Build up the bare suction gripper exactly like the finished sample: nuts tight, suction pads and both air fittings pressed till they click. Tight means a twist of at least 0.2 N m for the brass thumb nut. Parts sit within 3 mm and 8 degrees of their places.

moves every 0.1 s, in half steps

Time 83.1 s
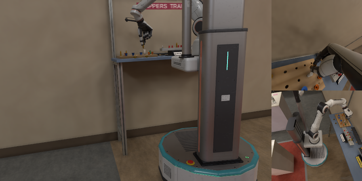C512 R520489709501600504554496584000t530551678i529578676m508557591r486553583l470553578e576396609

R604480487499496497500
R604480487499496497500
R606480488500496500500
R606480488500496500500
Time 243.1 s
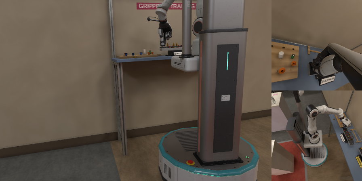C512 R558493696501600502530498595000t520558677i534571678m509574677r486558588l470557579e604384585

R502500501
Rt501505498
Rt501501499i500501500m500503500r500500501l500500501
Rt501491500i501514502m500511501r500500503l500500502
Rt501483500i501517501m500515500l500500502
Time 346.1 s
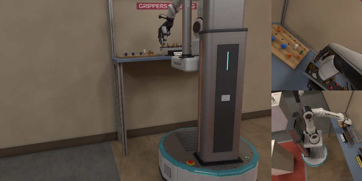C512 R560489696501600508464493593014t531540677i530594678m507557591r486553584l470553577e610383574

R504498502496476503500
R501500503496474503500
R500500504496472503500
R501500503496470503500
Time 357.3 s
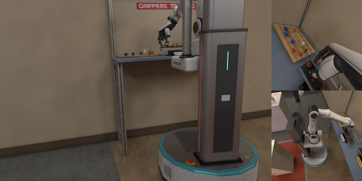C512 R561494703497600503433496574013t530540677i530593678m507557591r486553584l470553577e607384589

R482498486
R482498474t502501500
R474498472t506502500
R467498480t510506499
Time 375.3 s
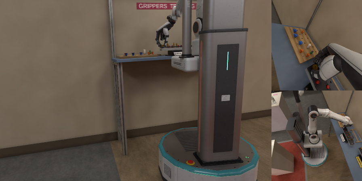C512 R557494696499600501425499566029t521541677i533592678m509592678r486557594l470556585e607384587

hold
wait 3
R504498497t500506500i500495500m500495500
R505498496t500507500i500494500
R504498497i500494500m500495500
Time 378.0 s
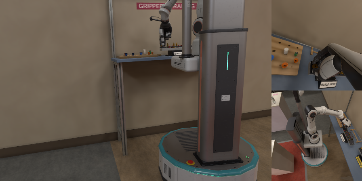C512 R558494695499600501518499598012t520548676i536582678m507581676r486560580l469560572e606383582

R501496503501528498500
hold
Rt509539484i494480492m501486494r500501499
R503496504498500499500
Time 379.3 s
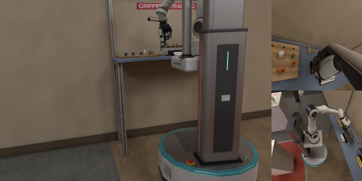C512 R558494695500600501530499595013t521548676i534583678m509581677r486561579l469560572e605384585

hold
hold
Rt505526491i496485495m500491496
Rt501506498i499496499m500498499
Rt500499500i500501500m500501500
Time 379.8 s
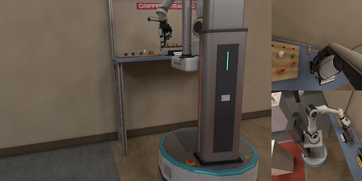C512 R558494695500600501530499595015t522547677i535584678m509582677r486561579l469560572e605384584

Rt500499500i500501500m500501500
Rt500499500i500502500m500502500
Rt500499500i500502500m500503500r501500500l499500500
Rt500494499i500506499m500508500r501499502l499499502
Rt500492499i499508499m500511500r501495505l501496504
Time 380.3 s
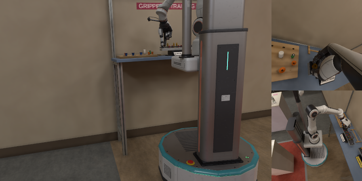C512 R558494695500600501530499595022t522544677i535588678m509586677r487560580l468559572e605384584

Rt500494500i499506500m500508501r499497509l501498505
Rt500499501m500503501r499499506l502498508
R500496500r499500504
R500490500i500499500r500500503l501500504
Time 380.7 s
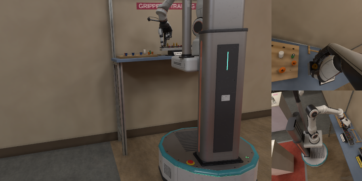C512 R558494696500600501530499595034t521539677i534594678m509594678r486557588l469556581e605384584

R499480502r500499504l500500503
R502472501
R502472501r500500503
R503484499r500501502l501499501
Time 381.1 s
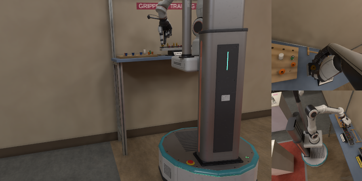C512 R558489696500600501530499595032t522540677i534593678m509593678r486556592l469556583e606384583

Rr500501502
hold
hold
R501498498500494500500t500501500i500499500m500499500
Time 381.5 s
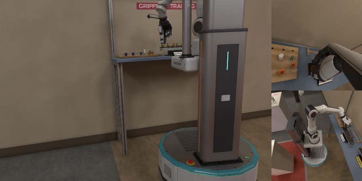C512 R558488696500600501530499596032t522540677i534593678m509593678r486557594l470555584e606384583

R501498498500484500500
R503498499502474501500
R503500499502468501500
R503498499502472501500
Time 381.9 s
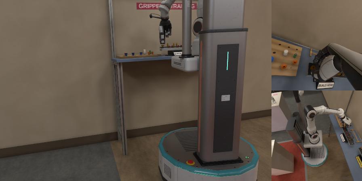C512 R558489696500600501510499599031t522541677i534592678m509593678r486557594l470555584e608383580

R503498499502476501500
R503498499500480500500
R503498499500480500500
R503498499502480501500
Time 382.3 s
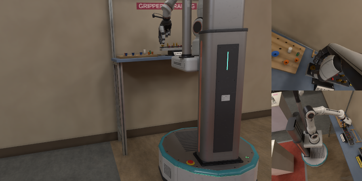C512 R558488696501600502494498600031t522541677i534592678m509593678r486557594l470555584e609383578

R503500499501480503500
R503500499499480502500
R501498498500478500500
R501498498502480501500
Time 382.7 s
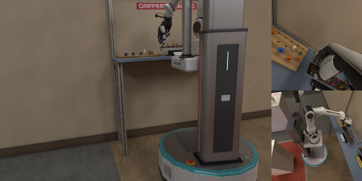C512 R558489696500600502478498597030t522541677i534592678m509593678r486557594l470555584e609383577

R503500499502480501500
R502500501499480502500
R502498501499480502500
R503498499500480500500
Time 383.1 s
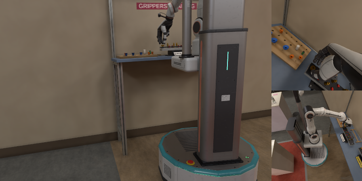C512 R558489696500600502463498593030t522541677i534592678m509593678r486557594l470555584e609383577

R503500499500480500500
R501500498499478502500
R501500498499478502500
R501498498502480501500
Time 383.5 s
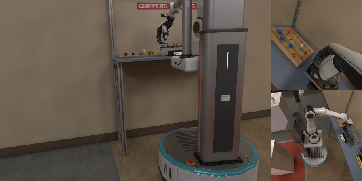C512 R558489696499600502448498586030t522541677i534592678m509593678r486557594l470555584e609383579

R503498499502480501500
R503500499500480500500
R502500501500478500500
R501500498499472502500
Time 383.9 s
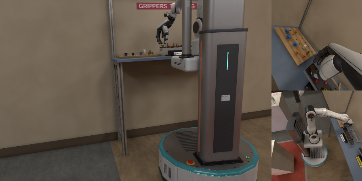C512 R558489696499600502435498576030t522541677i534592678m509593678r486557594l470555584e608383581

R501504498499470502500
R503516499500478500500
R503526499500490500500
R503520499
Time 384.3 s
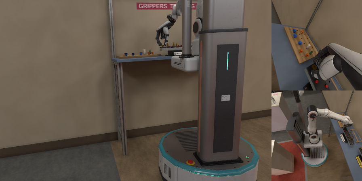C512 R558493696499600502425498567030t522541677i534592678m509593678r486557594l470555584e607384585

hold
R501498498500500500500
hold
R501500498t500504500i500497500m500497500
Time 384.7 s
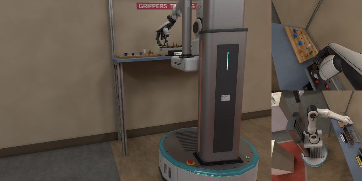C512 R558493696499600502425498567030t522541677i534592678m509592678r486557594l470555584e607384586

R502502496499500502500t500506500i500495500m500495500
R502502496t500506500i500495500m500495500
R501502498t499506500i500495500m500495500
R500500500500498500500t500500499i500495500m500495500
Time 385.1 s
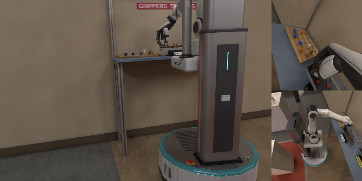C512 R558494696498600501425498566019t521546678i534586678m509586678r486557594l470555584e607384586

Rt500500499i500495500m500495500
R500498500500502500500i500494500m500495500
R501500498500516500500t500510498i499497499m500497499
R503500499500530500500t502525493i498491496m500492495r500500497l500501497
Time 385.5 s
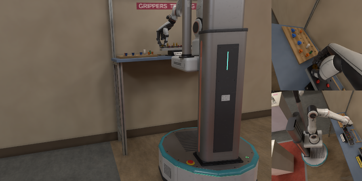C512 R558494696498600501430498572017t521545677i534583678m509583679r486557593l470555584e607384586

R504500497500538500500t504538486i496485493m499485492r500500496l501500496
R501500498500538500500t505540484i496482493m499483491r500500496l501501496
R500498500501534498500t505539484i496481493m499482491r500500496l501501496
R500498500501532498500r500500496
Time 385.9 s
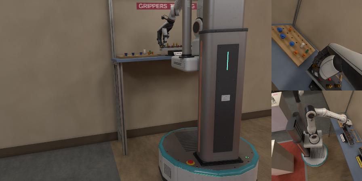C512 R558494695499600501453499588014t521548676i533583678m509583677r486557588l470557579e608383581

R500498500501530498500r500501496l500501497
R500500500501528498500r500501496l500501497
R500500500500528500500
R500500500500530500500r499501496l500501497
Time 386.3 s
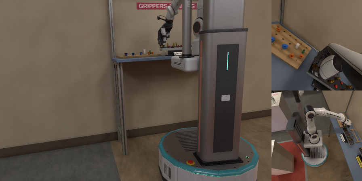C512 R558494696498600501473499596014t520548676i534583678m509583677r486558584l470558576e608383579

R502500501501532498500
R502500501499534497500
R502500501499536497500t506539484r500502498l500501498
R502498501501538498500
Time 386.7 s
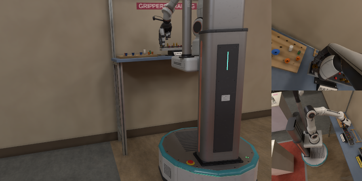C512 R558494696499600501500499600014t521548676i534583678m509583677r486559581l469559573e608383580

R502498501501538498500
R502498501499538497500r499502499
R502498501499538497500
R502498501498528499500
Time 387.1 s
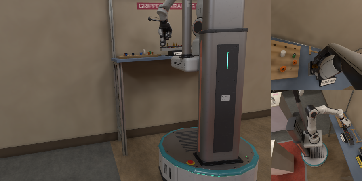C512 R558494696500600502527498596014t521548676i534583678m509583677r485561580l469559572e605384583

hold
hold
R502498501501500498500t506537485i497482493m499483492
Rt502518494i498491497m499492496
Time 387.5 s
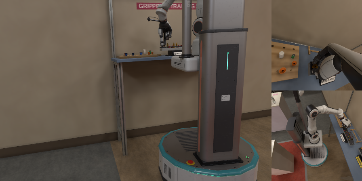C512 R558494696500600502530498595014t521548676i534582678m509583677r485561580l469559572e605384585

Rt500499500i499500500m500499500
Ri499501500m500501500
Rt500499500i500502500m500502500
Rt500499500i500503500m500503500
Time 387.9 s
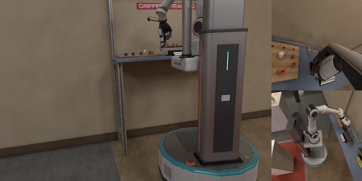C512 R558494696500600502530498595019t520544677i533585678m509585678r485561580l469559572e604384585

Rt500498500i500504500m500503500
Rt501494500i500508500m500507500r500500504l500499502
Rt501494499r500497508l501497507
Rt501497500m500505500r500498505l501498505
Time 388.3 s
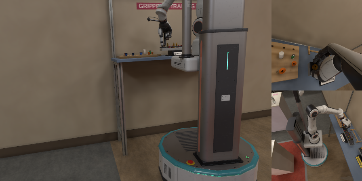C512 R558494696500600502530498595032t521539676i533592678m509592678r485559585l469557577e604384585

Rr500497508l501498508
R503494499t500501500r500498506l501499506
R503486499r500498506l501499506
R503476499r500500503
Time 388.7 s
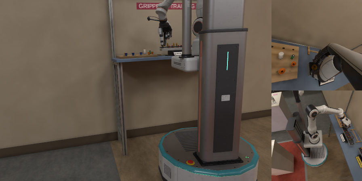C512 R558492696500600502530498595032t521539676i533593678m509593678r486557592l470556584e605384584

R501470498r500500502
R501476498
hold
hold
Ri500499500
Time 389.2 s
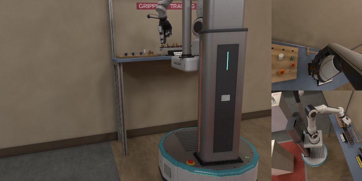C512 R558488696501600502530498595032t521539676i533593678m509593678r486557594l470556585e606384583

R503498499500494500500t500502500m500499500
R503498499500484500500t501506499i500497499m500497499r500500498l500500498
R503498499500474500500t500501500i500499500m500499500r501500500l501500500
R501500498499468502500i500501500r500500501
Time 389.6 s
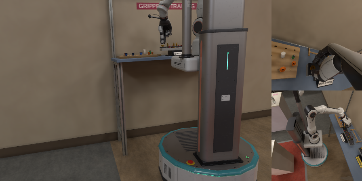C512 R558488696501600501519498598027t522543676i533591678m509591677r486557593l470556584e607383581

R503498499501472503500r500500501
R503498499502476501500i500501500
R503498499500478500500
R501498498499480502500
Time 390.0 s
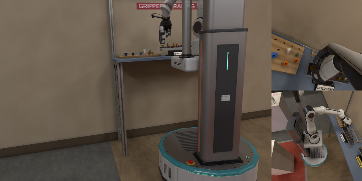C512 R558488696501600501499499600030t521541676i533592678m509592678r486557594l470555585e609383579

R502498501501480503500
R503500499502480501500
R503500499502480501500
R501500498499480502500
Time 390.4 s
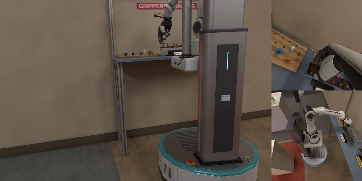C512 R558489696500600502484498599030t521541676i533592678m509592678r486557594l470555585e609383577

R503498499499480502500
R502498501502480501500
R503498499502480501500
R501500498499480502500
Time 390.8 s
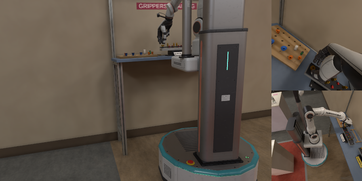C512 R558489696500600502469498595030t521541676i533592678m509592678r486557594l470555585e609383577

R501500498499478502500
R503500499500478500500
R503500499500480500500
R503500499499480502500
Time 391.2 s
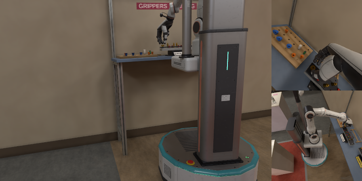C512 R558489696500600501454499589030t521541676i533592678m509592678r486557594l470555585e609383578

R502498501499480502500
R502498501500480500500
R501500498500480500500
R502500496499478502500
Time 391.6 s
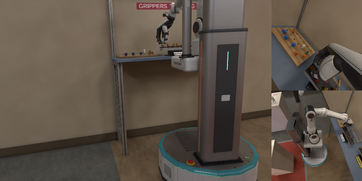C512 R558489696499600501441499580030t521541676i533592678m509592678r486557594l470555585e608383581

R503500499499472502500
R502504501500468500500
R502516501500478500500
R501526498499490502500
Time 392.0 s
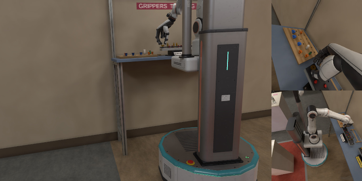C512 R558491696499600501426499567030t521541676i533592678m509592678r486557594l470555585e607384585

R502518496
hold
hold
hold
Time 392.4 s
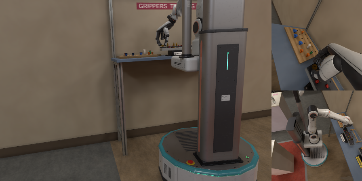C512 R558493696499600500425499566030t521541676i533592678m509592678r486557594l470555585e607384587

R502502501503500499500t500502500i500498500m500498500
R500504500t500504500i500495500m500496500
R501502498t500504500m500495500
Rt500504500i500495500m500495500
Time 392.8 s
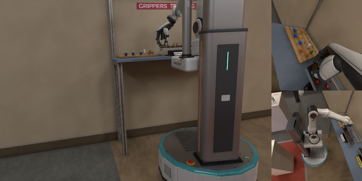C512 R558494696499600501425498566024t521544676i533588678m509588678r486557594l470555585e607384587

Rt500499500i500495500m500495500
R501498498500502500500t500498500i500495500m500495500
R500500500500516500500i500495500m500495500
R500500500500530500500i500500499m500495500
